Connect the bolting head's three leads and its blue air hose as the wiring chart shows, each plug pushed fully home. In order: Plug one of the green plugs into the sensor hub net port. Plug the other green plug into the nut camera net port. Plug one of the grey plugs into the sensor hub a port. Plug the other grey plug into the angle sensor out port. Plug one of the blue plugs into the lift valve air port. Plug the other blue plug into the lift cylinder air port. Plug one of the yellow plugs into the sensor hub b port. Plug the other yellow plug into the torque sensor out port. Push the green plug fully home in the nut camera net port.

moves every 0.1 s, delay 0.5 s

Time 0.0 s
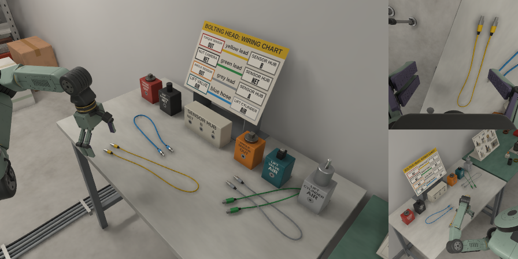C537 R420661443512599499542496591120e330620476

hold
B501498500
B503494500
B506488500
B509481500
B512475500
B515471500
B517467500
B518464500
B519462499
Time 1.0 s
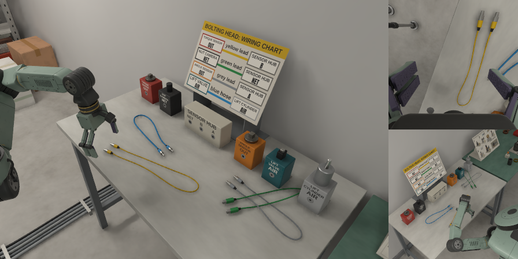C537 R425661442513599499542496591120e335620474

B519460499
B520459500
B520460500
B519462500
B517464500
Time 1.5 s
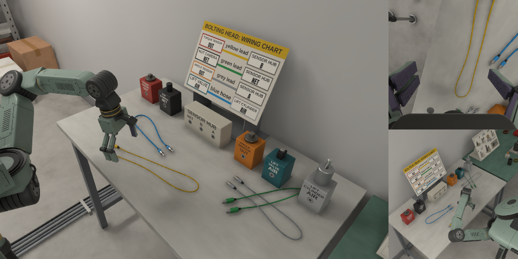C537 R445661436512599499542496590120e355620468

B516467500
B514471500
B512476500
B509482500
B506488500
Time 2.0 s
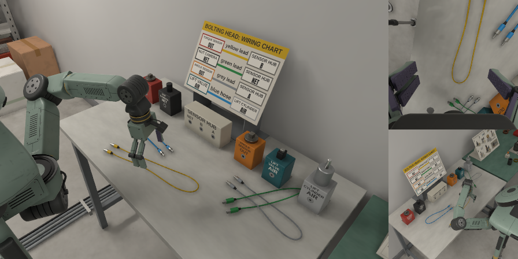C537 R468661429512599499542496590120e378620461

B503493500
hold
hold
hold
hold
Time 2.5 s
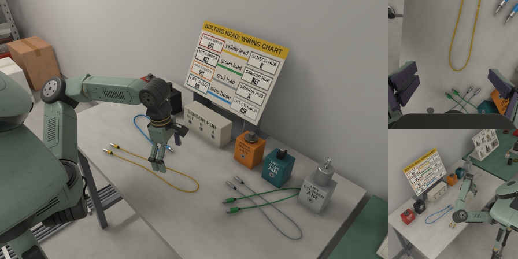C537 R481661425512599499542496590120e390620458

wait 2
R501500497499501500500
R503501492497503499500e501500500
R505502486494506499500e502499500
R506502479491508498500e503500501
R508501474489509497500e504501502
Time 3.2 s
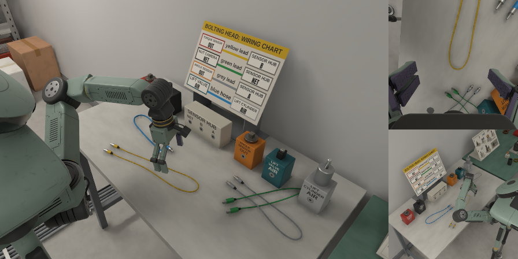C537 R482661425512599499542496590120e392620457

R509500469487510496500e505501501
R511498463485512495500e506502502
R512494458482513493500e507502502
R513490456480513492500e507502502
R514486453478512491500e508502503
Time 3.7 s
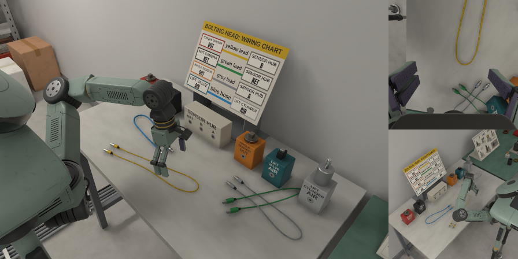C537 R484661417514598487551504586120e394620458

R516480452476511489500e508503503
R518474453475509487500e509504503
R521469456474506486500e509504503
R525464460473503485500e509504504
R529462468474499485500e511504504
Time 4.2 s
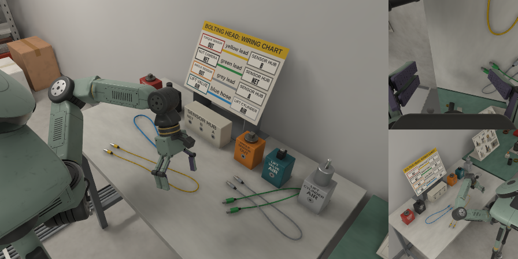C537 R490659398517589457569520570120e397620458

R534461475474494485500e511504503
R539462484476489486500e511504503
R542468494479485488500e511504502
R545475500481481491500e512503502
R544485507486478495500e512502501
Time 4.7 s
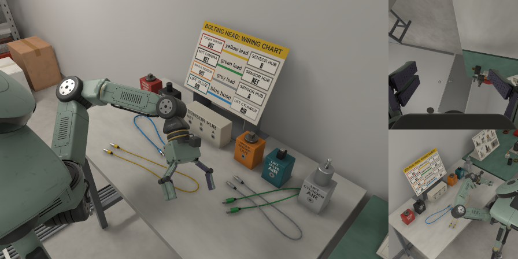C537 R502642371527551418584529545120e404620459

R541496510490476500500e511499500
R536510512495475505500e511497498
R530523513499475510500e511496497
R521532514503477514500e511494496
R514538515507478517500e511493496
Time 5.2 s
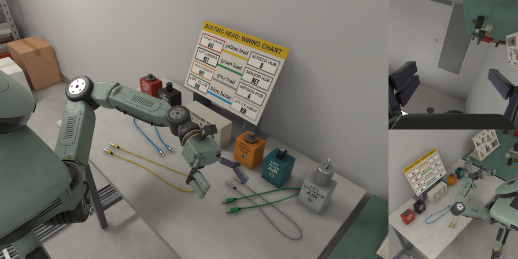C537 R524625365555509417578531555120e412620460

R509541518510479519500e513493496
R505538521511481519500e515494495
R504530525511483519500e517495495
R505522528511484519500e521497495
R506515529510486519500e524500496
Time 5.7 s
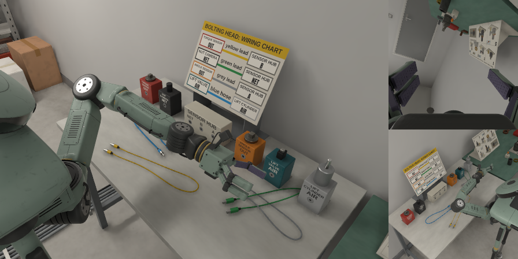C537 R540635372583519448541542581120e418617458

R506509529509487519500e526502496
R505504528508488518500e528504495
R502501525506489518500e528505494
R499500522504491519500e528507494
R496500518503493519500e527506493
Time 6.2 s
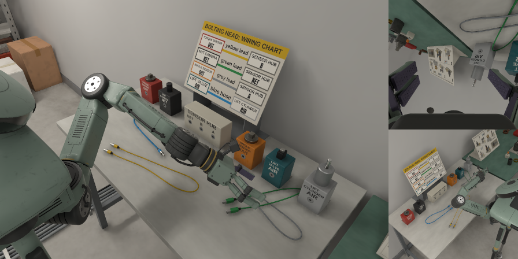C537 R544651384583552481502532595120e426616456

R493500513503495519500e526505492
R490499509502497519500e525505491
R488499507501499518500e523506491
R487498505501500517500e520505491
R487498503501501517500e519504491
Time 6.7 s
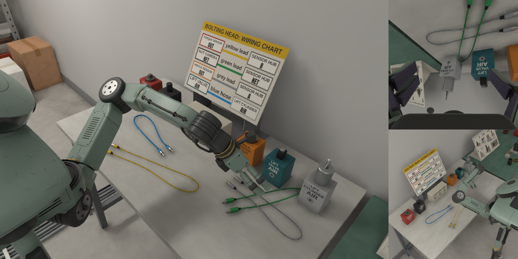C537 R545654399558581505473514595120e443620453

R487497501500501516500e517504492
R488497500499502514500e515504493
R489497500499502512500e512504494
R491497500500502510500e510503494
R492497500500502508500e508502495
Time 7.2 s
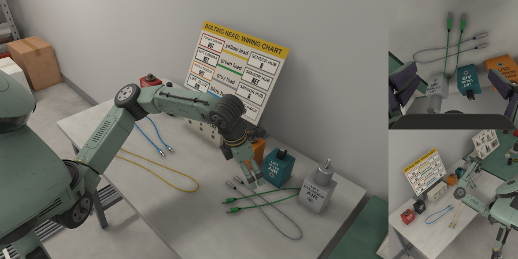C537 R539654403530595509468501595120e452623450

R494497500499502506500e507501496
R496498500499501505500e505501497
R498500500500501503500
hold
hold
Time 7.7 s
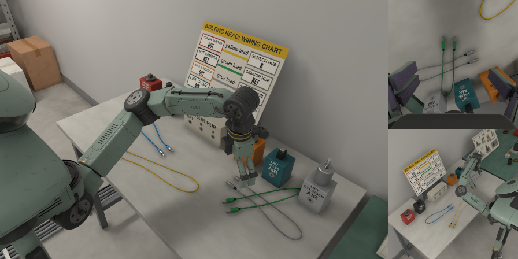C537 R532652403504600507473494596120e460625445

R500502500500500500460
R500512501500500500460e493496503
R500525502500499500460e490498506
R499536503500499500460e493510510
R499543503500500500460e495519512
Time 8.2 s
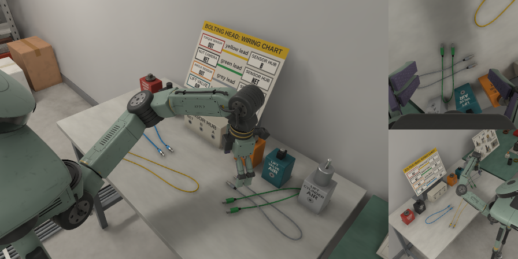C537 R530651404498600507475493597120e462626445

R500538502500500500460
R500526502500500499460
R500513501500500499460
R500504500500500500460
R500500499500500500460
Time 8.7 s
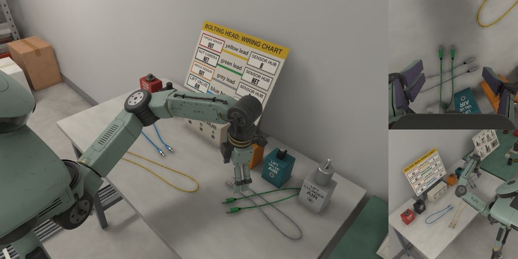C537 R530661404498600507474493596100e459627447

R500500500500500500467
hold
R500500500
hold
R500500500500500500495
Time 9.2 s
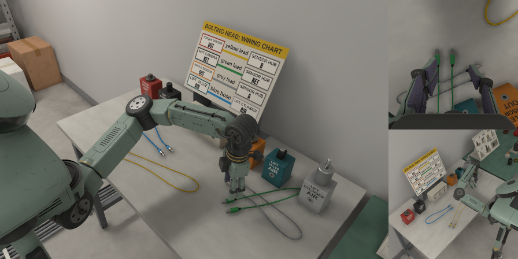C537 R530674405498600507474493596049e458633450

R500500500
hold
R502505499504500501500
R505511499508500502500
R507518498513500504500
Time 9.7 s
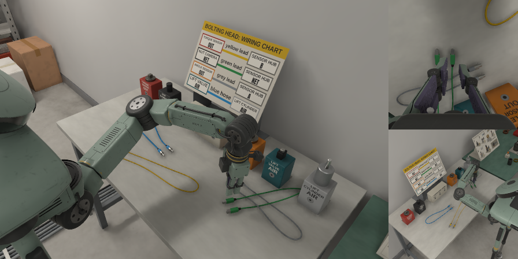C537 R530674405498600507474493596021e458633450

R508522498515500504500e522494481
R507523498513500503500e519496483
R505521499510500502500
R503517499505500501500
R501513499
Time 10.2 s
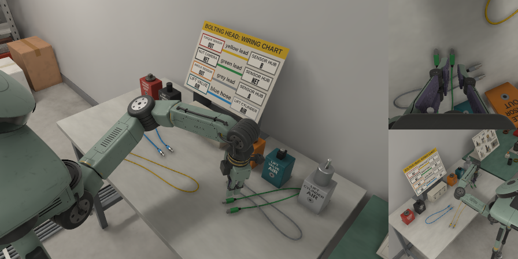C537 R531676405497599513474487596016e461633448

R500506501
R499502502500500500500
R499502504
R498502505
R498503506
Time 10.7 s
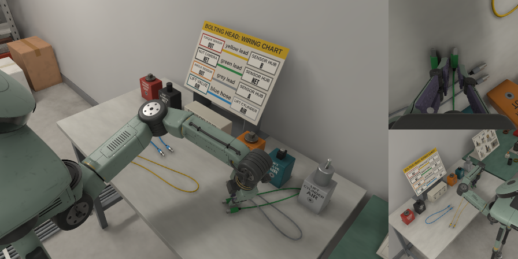C537 R534688404491594533476466591016e470633441

R498504505
R499505505
R499505504498500500500
R499505504492500499500
R499503504485500498500
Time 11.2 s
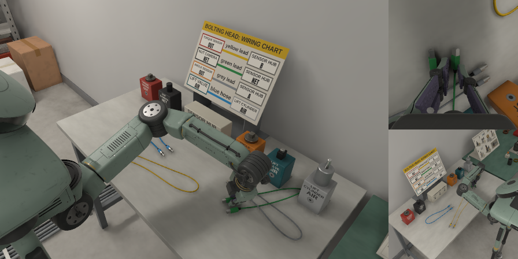C537 R534689406491594534475465591016e469633442

R499503505483500497500e479513520
R499503505484499498500
R499503505486499498500
R499502504488500499500
hold
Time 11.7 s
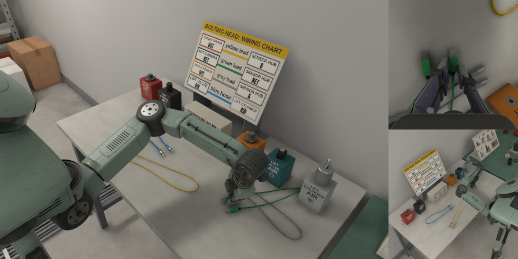C537 R533690408492596526475473593016e464637447

R500501502498499500500
hold
hold
R500501500
hold
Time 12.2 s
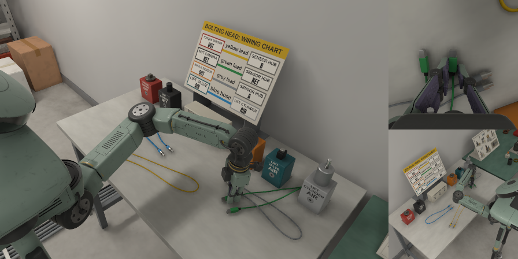C537 R533691410496600499475500597016e457644454

hold
R500501500500500500484
hold
hold
hold
